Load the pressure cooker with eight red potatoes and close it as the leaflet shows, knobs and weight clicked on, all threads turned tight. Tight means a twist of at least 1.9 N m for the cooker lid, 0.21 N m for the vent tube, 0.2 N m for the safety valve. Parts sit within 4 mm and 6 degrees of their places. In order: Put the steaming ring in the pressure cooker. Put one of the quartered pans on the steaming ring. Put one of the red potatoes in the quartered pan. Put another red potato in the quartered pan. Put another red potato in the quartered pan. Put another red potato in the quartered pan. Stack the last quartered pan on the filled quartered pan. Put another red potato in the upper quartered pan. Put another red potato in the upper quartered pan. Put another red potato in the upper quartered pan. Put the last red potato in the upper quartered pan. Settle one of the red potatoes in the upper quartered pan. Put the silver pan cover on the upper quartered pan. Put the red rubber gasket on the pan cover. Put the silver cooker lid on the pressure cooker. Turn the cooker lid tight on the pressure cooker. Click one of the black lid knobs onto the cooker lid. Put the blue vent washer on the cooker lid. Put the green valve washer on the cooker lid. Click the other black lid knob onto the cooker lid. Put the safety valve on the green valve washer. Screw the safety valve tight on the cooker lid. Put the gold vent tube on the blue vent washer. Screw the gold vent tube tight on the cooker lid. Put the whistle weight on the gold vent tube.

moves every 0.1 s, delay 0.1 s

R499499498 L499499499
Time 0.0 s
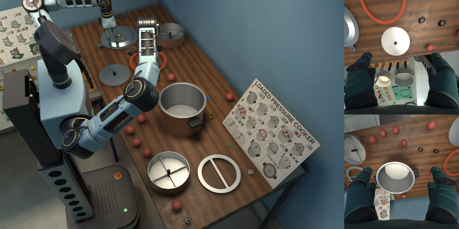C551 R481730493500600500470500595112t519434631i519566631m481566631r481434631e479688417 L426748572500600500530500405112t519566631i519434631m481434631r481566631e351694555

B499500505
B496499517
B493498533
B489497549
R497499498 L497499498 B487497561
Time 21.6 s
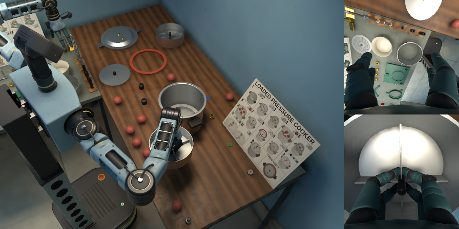C551 R504780427500600500589500545000t519494629i519506630m481506630r481494630e481723354 L363748567500600500565500424112t519566631i519434631m481434631r481566631e301694522

R512468572
R513480578e533477574
R513488581e526481578
R514493581e518484580
R514495581e510489580
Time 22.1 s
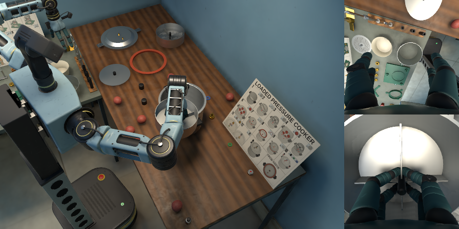C551 R510767457499600499589501546000t519494629i519506630m481506630r481494630e497714382 L363748567500600500565500424112t519566631i519434631m481434631r481566631e301694522

R514497576
R513499570501499499500
R510502556
R507505541
R504505523
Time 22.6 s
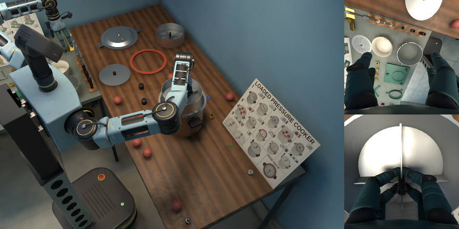C551 R515767488498600498589502546000t519494629i519506630m481506631r481494630e499712414 L363748567500600500565500424112t519566631i519434631m481434631r481566631e301694522

R503503509
R502501501
hold
R501499498501500499500
hold
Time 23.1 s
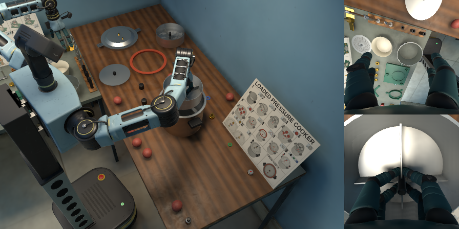C551 R516768494499600499589501546000t519494629i519506630m481506631r481494630e498713420 L363748567500600500565500424112t519566631i519434631m481434631r481566631e301694522

hold
hold
Rt500523485m500462467r500538468
hold
R499498497
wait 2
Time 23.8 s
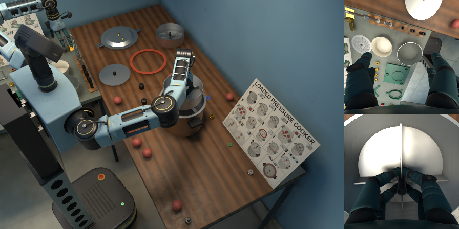C551 R517768494500600500589500546000t519494629i519506630m481506630r481494630e498713420 L363748567500600500565500424112t519566631i519434631m481434631r481566631e301694522

hold
hold
R500514499501501499500
R500529499501501497500
R500545499e502517501
R499551498e501518502
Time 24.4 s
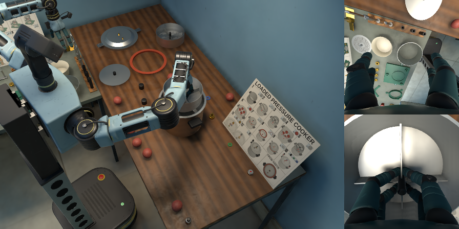C551 R517774494502600500589498546000t519494629i519506630m481506630r481494630e498715419 L363748567500600500565500424112t519566631i519434631m481434631r481566631e301694522

R499554498e501522504
R499555498e500523506
R499555499e498524507
R499554498e497523507
R499546499
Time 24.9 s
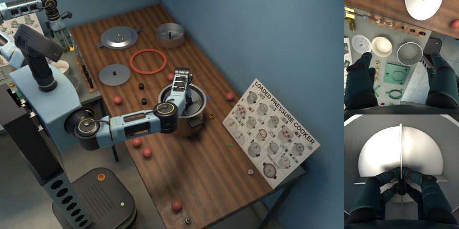C551 R517797494502600500589498546000t519494629i519506630m481506630r481494630e498723421 L363748567500600500565500424112t519566631i519434631m481434631r481566631e301694522

R499536498
R500526499
R500517499
R500509499
hold
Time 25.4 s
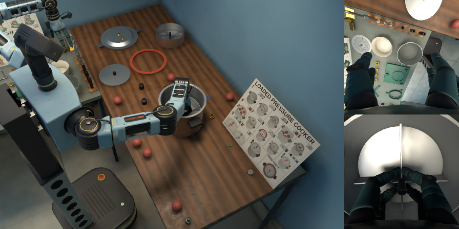C551 R517811494502600500589498546000t519494629i519506630m481506630r481494630e497730423 L363748567500600500565500424112t519566631i519434631m481434631r481566631e301693522

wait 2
Rt500518491i500470479m500469478r500531478
Rt500506497i500489494m500488494r500512494
Rt500499500i500501500m500501500r500499500
R499498499t500497500i500503500m500503500r500497500
Rt500495500i500505500m500505500r500495500
R499495499t500482501i500519500m500519500r500481500
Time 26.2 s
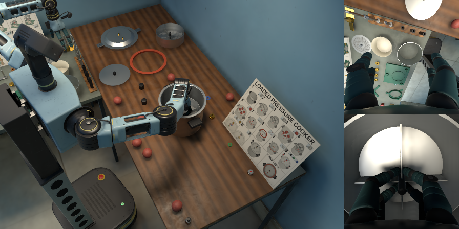C551 R517811494503600500589497546002t519491630i519509631m481509631r481491631e497731423 L363748567500600500565500424112t519566631i519434631m481434631r481566631e301693522

R500481498t500472501i500529500m500529500r500472500
R500463498t500478501i500524500m500524500r500477500
R500441498
R499427498i500505500e504466491 Le501500500
R498419499500501500500m500502500e502464494
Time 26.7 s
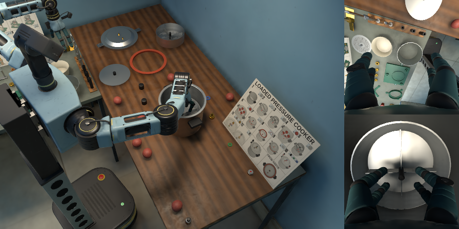C551 R517798494503600501589497546055t519464631i519535631m481536631r481465631e498727421 L363748567500600500565500424112t519566631i519434631m481434631r481566631e301693522

R494421501500502501500e499465496 Le501503502
R477436507501505501500e497472501
R458455514502509501500e496480505
R438475521504514500500e495486511
R427488525505517500500e493489518
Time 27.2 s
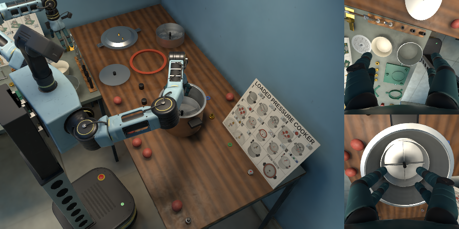C551 R509771497503600503592496540056t519464631i519536631m481537631r481464631e498714419 L363748567500600500565500424112t519566631i519434631m481434631r481566631e301694522

R421496527506518501500
R419500527506518502500
R419507527506518502500
R420516526506518502500
R423528525506517503500e480507541
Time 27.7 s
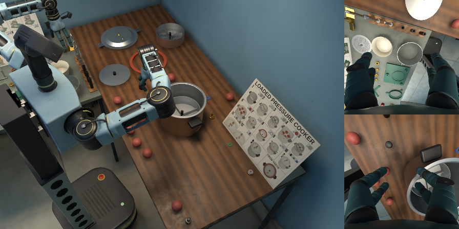C551 R477771509504599510599494515056t519464631i519536631m481537631r481464631e495710428 L363748567500600500565500424112t519566631i519434631m481434631r481566631e301694522

R426537524506516503500
R430544523506516503500
R431546523506515503500
R433549522506515503500
R437549521506514503500e463525539
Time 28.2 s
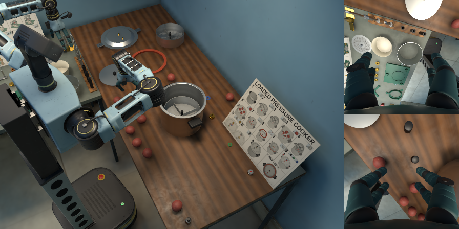C551 R447787520505599516600497491056t519464631i519536631m481537631r481464631e485716445 L363748567500600500565500424112t519566631i519434631m481434631r481566631e301694522

R450546516505511502500
R464538511504507501500
R480525505503504501500
hold
hold
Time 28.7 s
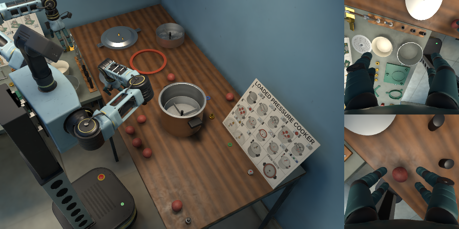C551 R430802526505598520598499478056t519464631i519536631m481537631r481464631e473725458 L363748567500600500565500424112t519566631i519434631m481434631r481566631e301694522

R500501499
hold
hold
R500501499
R500503499
R500515501
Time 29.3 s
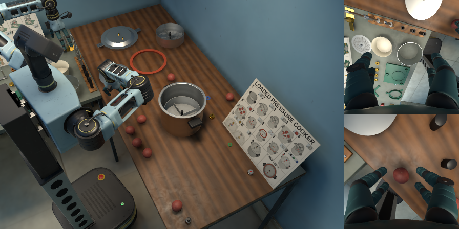C551 R430803526505598520598500478056t519464631i519536631m481537631r481464631e473726458 L363748567500600500565500424112t519566631i519434631m481434631r481566631e301694522

R500526504
R501531506
R501527505
R501517503
R500508500
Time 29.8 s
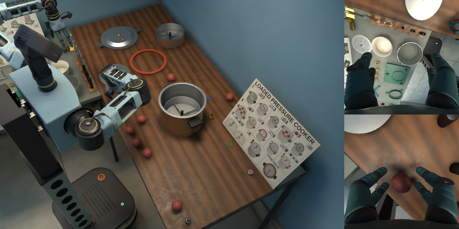C551 R430813529504598520598500478056t519464631i519536631m481537631r481464631e470731459 L363748567500600500565500424112t519566631i519434631m481434631r481566631e301694522

hold
hold
hold
Rt500509500i500492500m500492500r500508500
Rt500511502i500493501m500490500r500509500
Rt500510502i500495502m500490500r500509500
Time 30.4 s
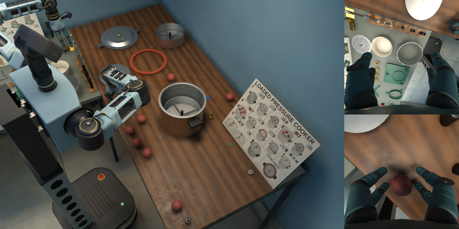C551 R430815529504598520598500478054t519465631i519535631m481536631r481465631e469733459 L363748567500600500565500424112t519566631i519434631m481434631r481566631e301694522

Rt500511501i500495502m500492500r500507500
Rt500513500i500494501m500490499r500509500
Rt500514498i500492500
Rt500512498i500491499
Ri500491500
